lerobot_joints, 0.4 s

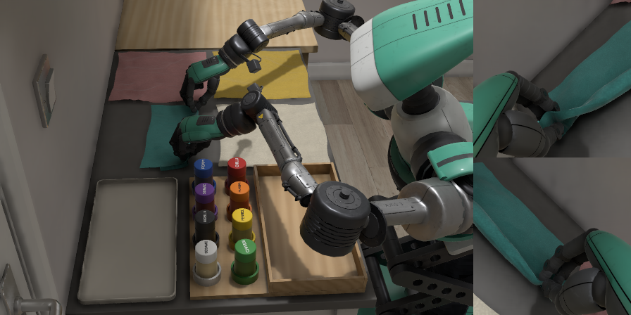R joints 126 75 -86 121 -112 61 -138, 621 -242 21, 21 3 -98, 96 17 21, 0, tips 16 47 121, 24 55 124, 5 53 123, -10 43 56, -22 42 51. L joints 132 26 -94 106 51 -68 75, 645 -48 24, 30 -8 -95, -92 25 -31, 0, tips 17 -45 122, 23 -58 126, 7 -53 124, -10 -43 56, -22 -42 51. Torso joints 34. Base. Camera 617 1008 863, -6 -78 -63, -100 7 1
{"right_j1.pos": 126.3, "right_j2.pos": 75.0, "right_j3.pos": -85.7, "right_j4.pos": 120.7, "right_j5.pos": -111.9, "right_j6.pos": 61.1, "right_j7.pos": -138.3, "right_grip.pos": 0, "right_thumb_x.pos": 15.7, "right_thumb_y.pos": 46.6, "right_thumb_z.pos": 121.1, "right_index_x.pos": 23.8, "right_index_y.pos": 54.9, "right_index_z.pos": 124.3, "right_middle_x.pos": 5.3, "right_middle_y.pos": 53.4, "right_middle_z.pos": 123.1, "right_ring_x.pos": -10.2, "right_ring_y.pos": 43.4, "right_ring_z.pos": 55.9, "right_little_x.pos": -22.2, "right_little_y.pos": 42.0, "right_little_z.pos": 51.1, "left_j1.pos": 132.0, "left_j2.pos": 26.2, "left_j3.pos": -94.1, "left_j4.pos": 105.7, "left_j5.pos": 51.2, "left_j6.pos": -68.3, "left_j7.pos": 75.1, "left_grip.pos": 0, "left_thumb_x.pos": 17.2, "left_thumb_y.pos": -45.0, "left_thumb_z.pos": 122.0, "left_index_x.pos": 22.8, "left_index_y.pos": -57.6, "left_index_z.pos": 125.6, "left_middle_x.pos": 6.6, "left_middle_y.pos": -53.3, "left_middle_z.pos": 123.9, "left_ring_x.pos": -10.0, "left_ring_y.pos": -42.9, "left_ring_z.pos": 55.9, "left_little_x.pos": -22.0, "left_little_y.pos": -42.0, "left_little_z.pos": 50.9, "t1.pos": 34.2, "forward.pos": 0.0, "left.pos": 0.0, "turn_left.pos": 0.0}

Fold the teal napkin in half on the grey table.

{"right_j1.pos": 126.3, "right_j2.pos": 75.4, "right_j3.pos": -85.6, "right_j4.pos": 121.1, "right_j5.pos": -111.9, "right_j6.pos": 61.2, "right_j7.pos": -138.3, "right_grip.pos": 0, "right_thumb_x.pos": 16.7, "right_thumb_y.pos": 49.6, "right_thumb_z.pos": 119.1, "right_index_x.pos": 22.3, "right_index_y.pos": 51.9, "right_index_z.pos": 122.9, "right_middle_x.pos": 5.8, "right_middle_y.pos": 52.9, "right_middle_z.pos": 122.1, "right_ring_x.pos": -10.2, "right_ring_y.pos": 42.4, "right_ring_z.pos": 58.4, "right_little_x.pos": -21.2, "right_little_y.pos": 40.0, "right_little_z.pos": 53.1, "left_j1.pos": 132.0, "left_j2.pos": 26.3, "left_j3.pos": -94.1, "left_j4.pos": 106.0, "left_j5.pos": 51.2, "left_j6.pos": -68.5, "left_j7.pos": 75.3, "left_grip.pos": 0, "left_thumb_x.pos": 16.7, "left_thumb_y.pos": -50.0, "left_thumb_z.pos": 119.0, "left_index_x.pos": 22.4, "left_index_y.pos": -51.5, "left_index_z.pos": 123.1, "left_middle_x.pos": 5.6, "left_middle_y.pos": -51.8, "left_middle_z.pos": 122.4, "left_ring_x.pos": -10.0, "left_ring_y.pos": -41.9, "left_ring_z.pos": 58.9, "left_little_x.pos": -21.5, "left_little_y.pos": -41.0, "left_little_z.pos": 52.9, "t1.pos": 34.2, "forward.pos": 0.0, "left.pos": 0.0, "turn_left.pos": 0.0}
